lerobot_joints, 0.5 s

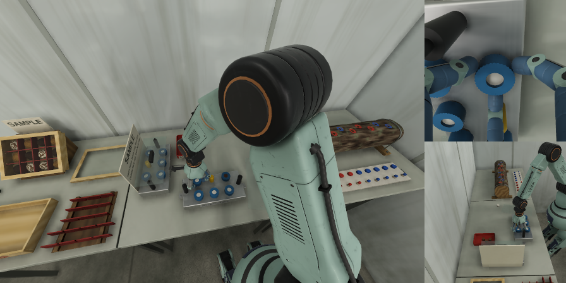R joints -24 24 118 -6 31 67, 371 177 885, -1 0 -100, 78 -63 -1, 40, tips 0 -29 146, 24 14 146, -24 14 146. Torso joints 272. Base. Camera 48 190 1519, 63 -17 -75, -25 -97 0
{"j1.pos": -24.1, "j2.pos": 24.4, "j3.pos": 118.0, "j4.pos": -5.6, "j5.pos": 30.7, "j6.pos": 67.4, "grip.pos": 28, "thumb_x.pos": 0.0, "thumb_y.pos": -28.7, "thumb_z.pos": 146.1, "index_x.pos": 24.4, "index_y.pos": 13.9, "index_z.pos": 146.0, "middle_x.pos": -23.6, "middle_y.pos": 14.0, "middle_z.pos": 146.1, "t1.pos": 272.5, "forward.pos": 0.0, "left.pos": 0.0, "turn_left.pos": 0.0}

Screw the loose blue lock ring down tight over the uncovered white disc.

{"j1.pos": -24.3, "j2.pos": 24.5, "j3.pos": 117.8, "j4.pos": -6.1, "j5.pos": 31.0, "j6.pos": 3.1, "grip.pos": 29, "thumb_x.pos": 0.0, "thumb_y.pos": -26.6, "thumb_z.pos": 147.0, "index_x.pos": 23.1, "index_y.pos": 13.5, "index_z.pos": 146.8, "middle_x.pos": -23.0, "middle_y.pos": 13.0, "middle_z.pos": 146.9, "t1.pos": 272.4, "forward.pos": -0.1, "left.pos": 0.2, "turn_left.pos": 0.0}
